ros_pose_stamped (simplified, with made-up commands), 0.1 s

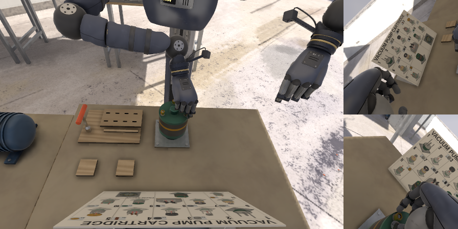R 407 120 996, 3 1 -100, 84 54 3, 8, tips 15 31 124, 16 63 125, 7 45 64, -10 41 57, -22 41 51. L 418 370 1150, 1 -1 -100, -91 42 -1, 15, tips 17 -26 106, 17 -68 108, 7 -44 74, -10 -40 66, -21 -39 59. Base. Camera 865 143 1490, -65 -11 -75, -23 97 6
right_pose: {position: {x: 0.4069, y: 0.1201, z: 0.9961}, orientation: {x: 0.478, y: 0.878, z: 0.010, w: 0.010}}
right_gripper: {position: 0.0083}
right_thumb: {thumb_x: 0.0149, thumb_y: 0.0306, thumb_z: 0.1240}
right_index: {index_x: 0.0165, index_y: 0.0634, index_z: 0.1253}
right_middle: {middle_x: 0.0068, middle_y: 0.0446, middle_z: 0.0643}
right_ring: {ring_x: -0.0098, ring_y: 0.0409, ring_z: 0.0572}
right_little: {little_x: -0.0221, little_y: 0.0411, little_z: 0.0512}
left_pose: {position: {x: 0.4182, y: 0.3697, z: 1.1502}, orientation: {x: -0.538, y: 0.843, z: -0.004, w: 0.002}}
left_gripper: {position: 0.0146}
left_thumb: {thumb_x: 0.0174, thumb_y: -0.0262, thumb_z: 0.1061}
left_index: {index_x: 0.0173, index_y: -0.0677, index_z: 0.1082}
left_middle: {middle_x: 0.0066, middle_y: -0.0437, middle_z: 0.0738}
left_ring: {ring_x: -0.0101, ring_y: -0.0403, ring_z: 0.0662}
left_little: {little_x: -0.0211, little_y: -0.0390, little_z: 0.0594}
base: {forward: 0.0000, left: 0.0000, turn_left: 0.000}

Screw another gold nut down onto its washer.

right_pose: {position: {x: 0.4069, y: 0.1204, z: 0.9965}, orientation: {x: 0.277, y: 0.961, z: 0.012, w: 0.003}}
right_gripper: {position: 0.0084}
right_thumb: {thumb_x: 0.0149, thumb_y: 0.0303, thumb_z: 0.1240}
right_index: {index_x: 0.0160, index_y: 0.0638, index_z: 0.1253}
right_middle: {middle_x: 0.0068, middle_y: 0.0443, middle_z: 0.0686}
right_ring: {ring_x: -0.0099, ring_y: 0.0404, ring_z: 0.0626}
right_little: {little_x: -0.0210, little_y: 0.0395, little_z: 0.0568}
left_pose: {position: {x: 0.4183, y: 0.3705, z: 1.1500}, orientation: {x: -0.538, y: 0.843, z: -0.004, w: 0.002}}
left_gripper: {position: 0.0152}
left_thumb: {thumb_x: 0.0173, thumb_y: -0.0255, thumb_z: 0.1068}
left_index: {index_x: 0.0173, index_y: -0.0682, index_z: 0.1081}
left_middle: {middle_x: 0.0066, middle_y: -0.0438, middle_z: 0.0737}
left_ring: {ring_x: -0.0101, ring_y: -0.0395, ring_z: 0.0660}
left_little: {little_x: -0.0214, little_y: -0.0394, little_z: 0.0590}
base: {forward: 0.0001, left: 0.0000, turn_left: 0.000}
